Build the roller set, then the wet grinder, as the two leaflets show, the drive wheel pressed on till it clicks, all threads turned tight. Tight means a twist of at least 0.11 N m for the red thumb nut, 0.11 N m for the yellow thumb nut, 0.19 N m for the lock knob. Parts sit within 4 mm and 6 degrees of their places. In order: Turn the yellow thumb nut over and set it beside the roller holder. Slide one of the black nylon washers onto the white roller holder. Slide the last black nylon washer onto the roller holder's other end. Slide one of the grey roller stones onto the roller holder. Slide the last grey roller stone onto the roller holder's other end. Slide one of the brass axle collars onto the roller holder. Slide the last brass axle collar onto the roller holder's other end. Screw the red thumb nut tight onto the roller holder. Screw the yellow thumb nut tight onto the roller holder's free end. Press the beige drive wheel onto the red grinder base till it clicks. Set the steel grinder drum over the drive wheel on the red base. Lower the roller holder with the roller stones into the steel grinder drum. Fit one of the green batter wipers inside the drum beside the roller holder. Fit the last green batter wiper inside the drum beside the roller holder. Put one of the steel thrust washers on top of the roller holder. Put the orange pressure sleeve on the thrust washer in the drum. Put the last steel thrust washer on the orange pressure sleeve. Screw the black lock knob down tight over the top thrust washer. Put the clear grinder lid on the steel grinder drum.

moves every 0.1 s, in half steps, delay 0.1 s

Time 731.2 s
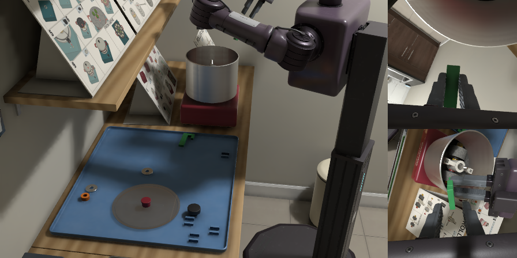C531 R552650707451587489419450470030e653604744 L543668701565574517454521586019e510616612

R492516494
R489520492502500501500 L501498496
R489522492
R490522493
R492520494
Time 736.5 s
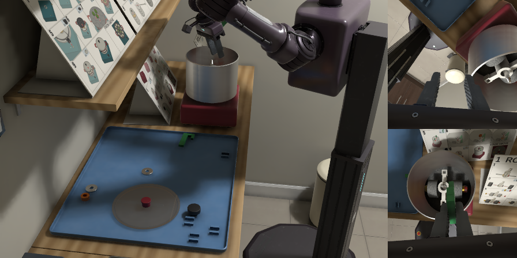C531 R534648700458591495501506600009e629593739 L521668649531595508448509585037e517594565

R473500490473562496500 L477512412492500521500
R473502490475562494500 L477514412494500523500
R474502489475564494500e462492485 L478512413495500521500e521518439
R475500487475564497500e472482477 L480510422494500518500e524514446
R476500488475562497500e471486479 L483508431496500517500e527508458
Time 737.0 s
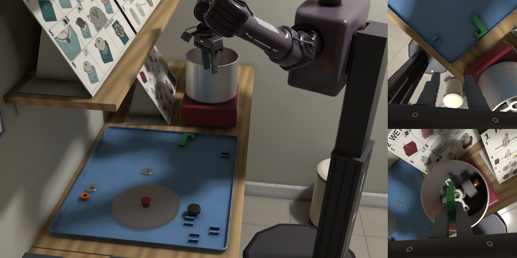C531 R525649697461592497562529573009e618592736 L514672622510599503446503584037e522598546

R476500493475562497500e464496484 L489506453496500512500e523500472
R476502493475564497500e462500485 L494502474497500508500e514494488
R476504493475564497500e469490478 L500500490
R477506494475564497500e472492477
R480506493477564498500e469502485
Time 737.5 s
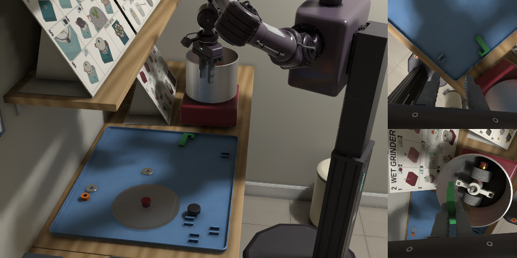C531 R518650694463593498591537516009e610589731 L511674610500600500446500584037e528600538

R486510492477564498500e470508491
R489510495477564498500e478498487
R491512496478564497500e479498485
R492512497480564498500e474508491
R491514496478564499500e478506489
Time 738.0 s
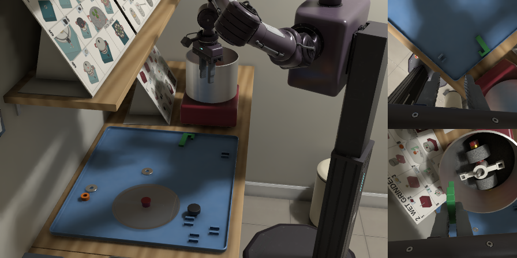C531 R513653692465594500585532458009e604589727 L511674610500600500446500584037e528600538

R490514497478564499500e482500487
R490512497478564499500e478504489
R491512496478564499500e474510491 L503498500
R491514496478564499500e479504485
R490516497480562501500e479504485
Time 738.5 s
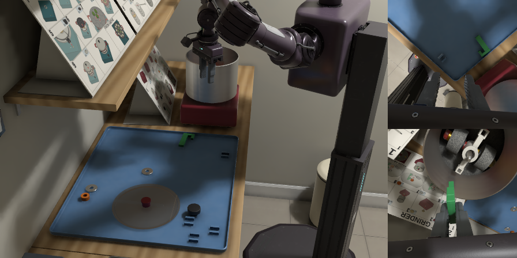C531 R509657691467595502539515409009e598590724 L511674610500600500446500584037e528600538

R490520497483558500500e474512491
R487528498486546500500
R487536498490532500500
R489538502494518501500
R490536503499508502500
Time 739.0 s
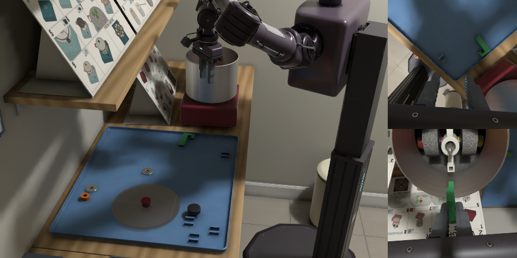C531 R504664690470595503492501400009e592594722 L511674610500600500446500584037e528600538

R494526501
R500514500
R502506501
hold
hold
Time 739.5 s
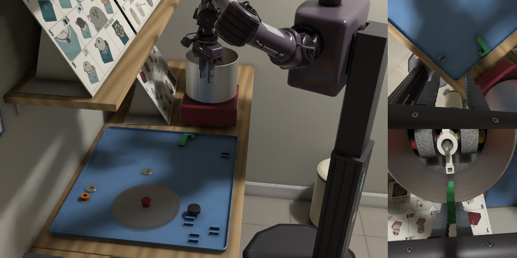C531 R502671690469595504488500401009e590597723 L511674610500600500446500584037e528600538

hold
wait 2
R506496502 L505498503
hold
L503498502
hold
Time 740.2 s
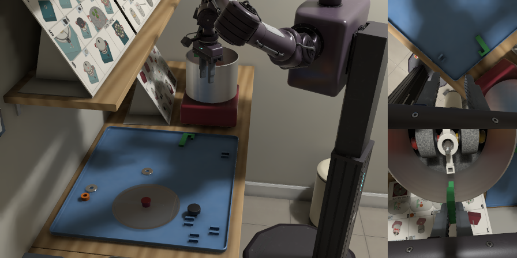C531 R502671691469595504488500401009e590597723 L511674611500600500446500584037e528600538

hold
R499502502
R496508502
R490518503
R485528504
R487540505
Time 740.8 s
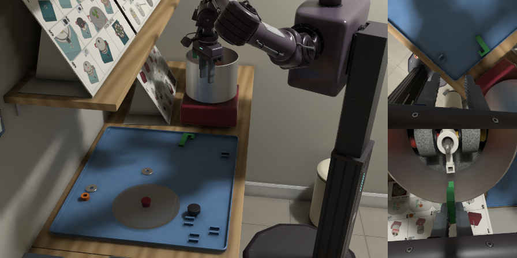C531 R501673691469595504488500401009e588598722 L511674611500600500446500584037e528600539

R490548503500498500500e482522497
R497556500e483524500
R503560500e485528504
R504558501
R504548501
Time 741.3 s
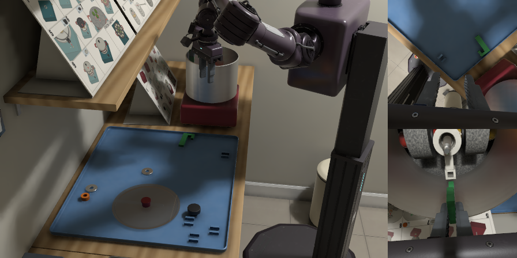C531 R498686691470595503489500401009e584604722 L510674611500600500446500584037e528600539

R504532501
R504520501
hold
hold
R503498500
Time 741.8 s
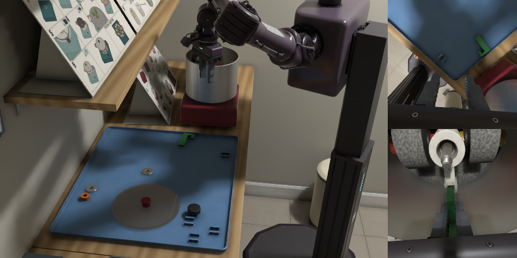C531 R498696691469595503489500401009e582609724 L511674611500600500446500584037e528600539

hold
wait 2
R503500502
R504500501500502503500
R504502501499502504500
hold
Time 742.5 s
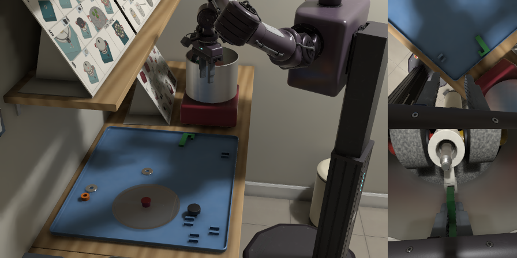C531 R498696691468595504488500401009e582609724 L511674611500600500446500584037e528600539

R502502501
hold
R500504500
R499504502
R499504502
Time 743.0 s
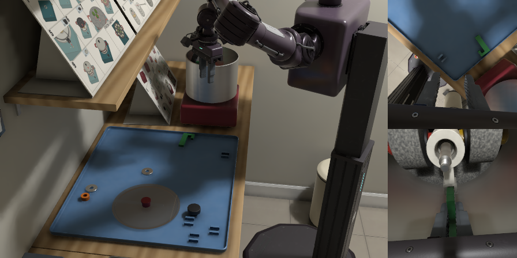C531 R497697691468595503488500401009e582610724 L511674611500600500446500584037e528600539

R500504503
R502502501
R502500501
R502502501
hold
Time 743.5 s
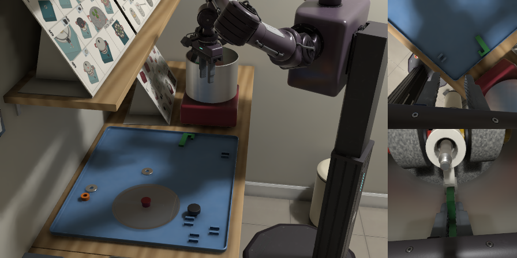C531 R497698692468595503488500401009e582611724 L511674611500600500446500584037e528600539

R504504501
R504504501
R504506501
R504508501
R506510499
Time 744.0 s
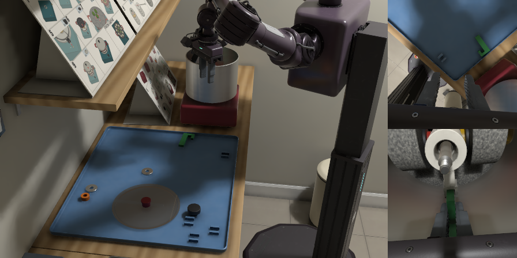C531 R497700692468595503488500401009e581612724 L511674611500600500446500584037e528600539

R506508499
R504506501
R504504501
hold
hold
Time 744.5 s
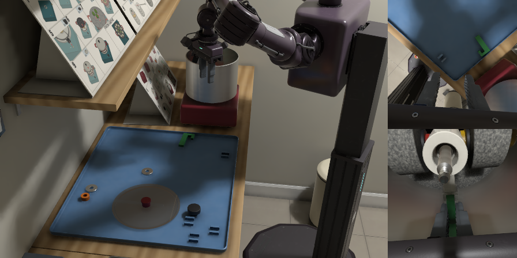C531 R497702691468595503488500401009e581613724 L511674611500600500446500584037e528600539

hold
hold
R504500501
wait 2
R504500501500500500513 L500508503497496500500
L497522508496492502500
L490544517493484503500
L483566524492478504500
R504492501 L475584529489472505500e458492573
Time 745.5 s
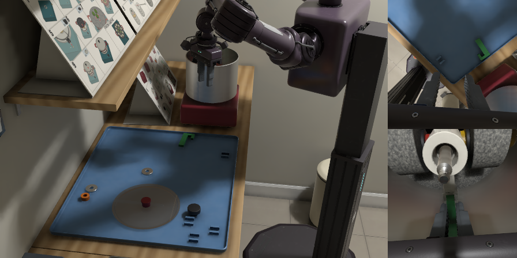C531 R497703691468595504488500401018e581613724 L509679612499600497441502580037e525599543

R507478500 L472594532488468506500e452498591
R510460500e511476498 L471600534488466506500e449514599
R513444499e516468499 L473600535489466509500e446542594
R517430497e518466498 L472598532490466510500
R517424497e520466499 L472598532490466510500
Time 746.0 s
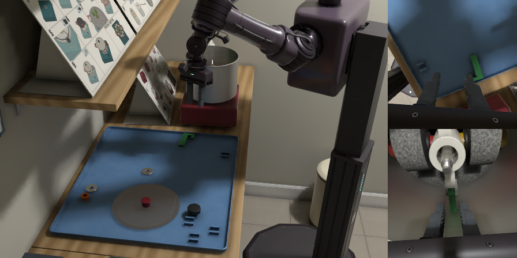C531 R499695691468595503488500401022e584608725 L501706621497599485419507559037e511602566

R517428497e518470498 L471598534489466512500
R516438499e515474496 L471598534489468512500e473584589
R512458501500500500500 L475588531490470510500e481588572
R506474499 L480574525493474510500e492570566
R506488499 L486550517496484509500e500544549
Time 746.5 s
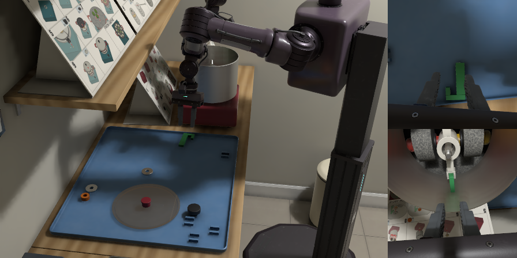C531 R502678691467594503488500401022e589600724 L493731629495596474406504533037e503621590

L493528507498490506500e502526531
L498510503
R504498498
L503498500
hold
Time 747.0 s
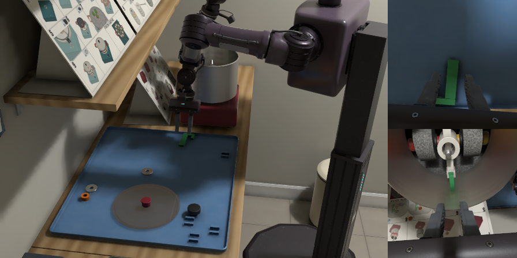C531 R502676691467594503488500401022e590599724 L490741632493595470402500521037e503627597

hold
hold
L501504498
L502512497
L502526494
L499534494e498534506
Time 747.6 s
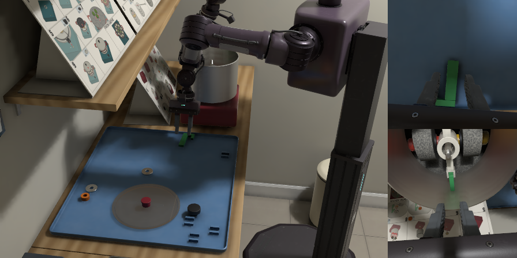C531 R502676691467595503488500401022e590599724 L490742632493595470402500522037e503628597

L499532494e497538500
L500526493e498532499
L501516496
L501508498499500502463
hold
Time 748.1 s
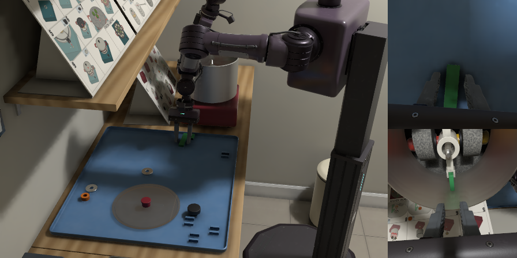C531 R502676691468595503488500401022e590599724 L489750631493595470402500522037e502635597

hold
hold
hold
hold
hold
hold
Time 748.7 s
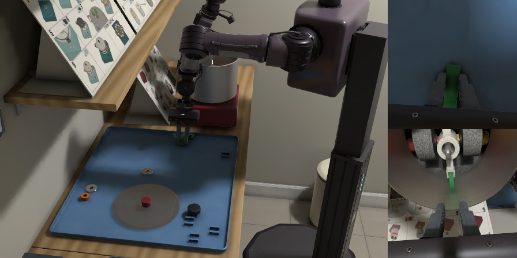C531 R502676691467595503488500401022e590599724 L489751630493595469402500522019e502635597

R505496496495498504500 L503488500
R509494491488494506508 L503472500
R516490484479488512500 L502442501502502504500
R520486475468484517500 L502414501503502510500
R528482468461480521500e565544568 L500396503506504516500
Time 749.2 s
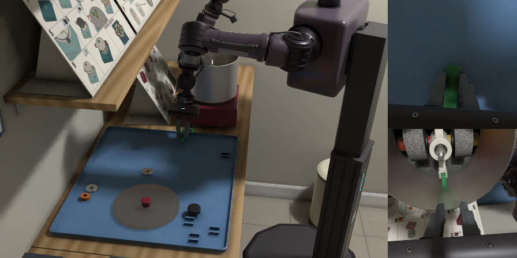C531 R504675688462592490495487401022e594602730 L488742631490595471403497523019e502631595

R531476463454476526500e576554569 L498390503509506521500
R531474460452474530500 L496390502511506523500
R531474460450474528500 L496390502511506525500e516434460
R531472460450476528500 L494390501511508525500e526422470
R532472462451476531500 L495390504511508525500e532422472
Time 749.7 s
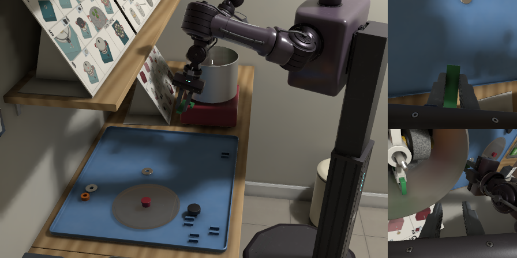C531 R512669678450566444524448418030e615617748 L487712632469593481407474527019e505613582

R534470463451476531500 L503392507511506525500e541422477
R536470467454478531500 L515394513513506526500e550416489
R532472472458482529500 L534396524513508526500e557418503
R527476475464486523500 L552400534511508525500e567416520
R519484484476490517500 L569406544511508525500e587410540
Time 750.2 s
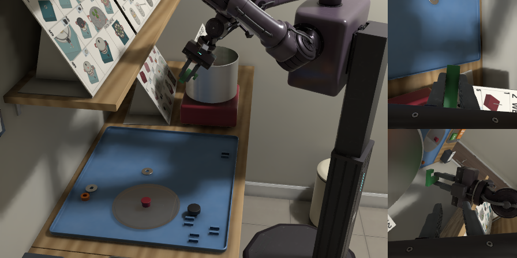C531 R520661669452520415554431453030e628635753 L492682636445584495419449528019e518590577

R511490491486494510500 L579412551513506524500e591422545
R506496495492496504500 L577426547512506521500e573448542
R502498497 L565442539510506517500e554466534
L543464526506504512500e542478527
L525482513504502508500e532486518
